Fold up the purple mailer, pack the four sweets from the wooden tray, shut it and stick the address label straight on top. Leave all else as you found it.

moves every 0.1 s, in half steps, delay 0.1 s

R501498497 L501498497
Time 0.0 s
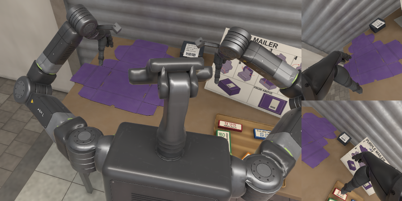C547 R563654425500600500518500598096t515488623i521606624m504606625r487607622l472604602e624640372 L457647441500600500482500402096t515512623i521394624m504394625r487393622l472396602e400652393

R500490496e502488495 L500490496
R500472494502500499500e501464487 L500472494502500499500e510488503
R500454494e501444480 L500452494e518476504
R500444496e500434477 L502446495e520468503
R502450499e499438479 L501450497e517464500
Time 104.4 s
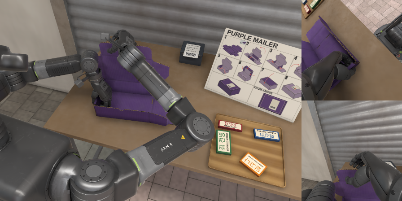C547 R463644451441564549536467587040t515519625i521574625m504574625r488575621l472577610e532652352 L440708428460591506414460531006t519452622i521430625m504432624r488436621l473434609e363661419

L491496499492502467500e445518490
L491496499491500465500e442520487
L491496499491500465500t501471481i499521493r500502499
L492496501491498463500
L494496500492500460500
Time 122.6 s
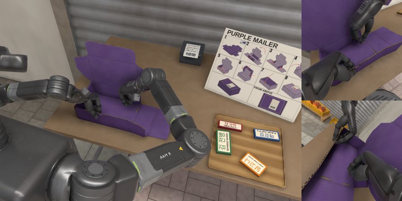C547 R475703426497600502410497544000t514544623i521553626m504553624r488551621l474551609e530664348 L444704411523593473459484410000t516460624i522448625m505448624r488450620l472450610e346676410

hold
hold
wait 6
R501492497
R506460487500498500500
R514426474499494498500
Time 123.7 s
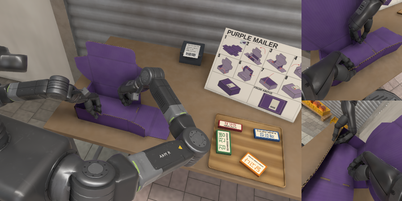C547 R475702426497600501410497543000t514544623i521553626m504553624r488551621l474552609e531664347 L444704411523593473459484410000t516460624i522448625m505448624r488450620l472450610e346676410

R524418449499492498500
R531434429499492498500
R536460412499494498500
R538474403499494498500
R537486399497492499500e542482412
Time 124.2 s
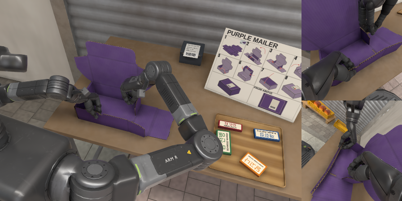C547 R482687411499600502408498538000t514544623i521553626m504553624r488551621l473553609e541658335 L444704411523593473459484410000t516460624i522448625m505448624r488450620l472450610e346676410

R537490399497492499500
R534494398497492499500 Lt503463479i497524487r501503499
R529500400497492499500t501503499
R519524412497494499500
R503552433497494499500
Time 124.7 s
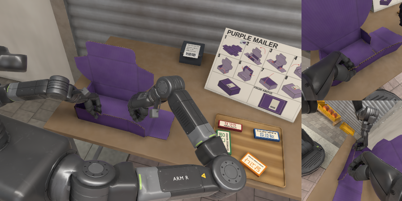C547 R491686386500600501405499532000t514544623i521553626m504553624r488551621l473553609e548653311 L444704411523594473459484410000t516460624i522448625m505448624r488450621l472450610e346675410

R486578467
R475584501
R484562538
R502528563e488522554
R514508578
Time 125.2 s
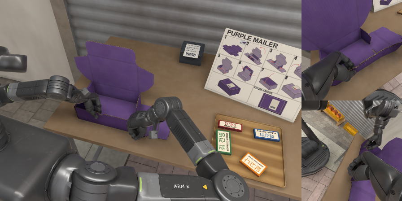C547 R488702384500600500405500530000t514544623i521553626m504553624r488551621l474551609e546659313 L444704411523594473459484410000t516460624i522448625m505448624r488450621l472450610e346675410

R514506572
R509504548
hold
Ri500498499
hold
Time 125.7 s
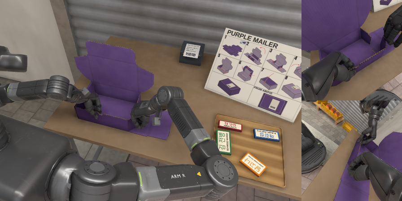C547 R491703396500600500405500530000t514544623i522553626m504553624r488550621l473553609e544661321 L444704411523594473459484410000t516460624i522448625m505448624r488450621l472450610e346676410

hold
hold
R497498531
R490500559
R473500572
R457500563
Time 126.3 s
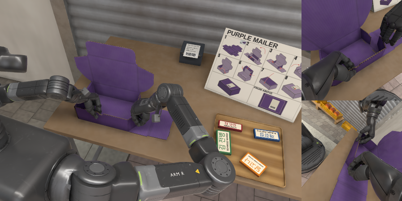C547 R490703403500600500405500530000t514544623i522553626m504552624r488551621l473553609e541663329 L444704411523594473459484410000t516460624i522448625m505448624r488450621l472450610e346675410

R439498544
R429498526
R423498505
R427498493e487504522
R450498491
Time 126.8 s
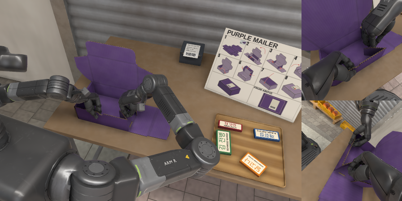C547 R474703410500600500405500530000t514544623i522553625m504553624r488551621l473553609e535665340 L444704411523594473459484410000t516460624i522448625m505448624r488450621l472450610e346676410

R479498495
hold
hold
hold
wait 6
R501492502500502500500
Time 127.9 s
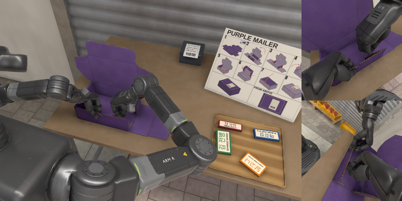C547 R470703410500600500405500530000t514544623i522553626m504553624r488551621l473553609e535665341 L444704411523594473459484410000t516460624i522448625m505448624r488450621l472450610e346676410

R509466518503506501500t500495501i500505501m500506502r499507501l498507501
R519438534506512504500t500480501i500517501m500513501r499515501l498515502
R527432537512520508500t500471501i500521501m500523501r500525500l499525500
R533442526514528510500t500476500i500521499m500518500r501518500l501520499
R542458510515534512500m500513500r501511499
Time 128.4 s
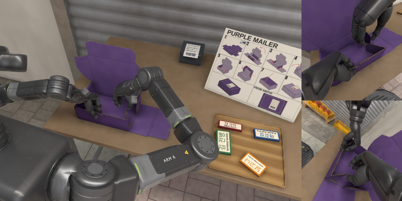C547 R475691416496600507410494542041t514518625i522574626m504574626r487574622l471576610e536662340 L444704411523593473459484410000t516460624i522448625m505448624r488450621l472450610e346676410

R552468498515536512500t501496500i499505499r500506499l501505499
R559482487515536512500
R561488481517534511500r500502500l500502500
R562494477517534511500l500501500 Lt503464480m500505498
R561496475518534513500e527486405
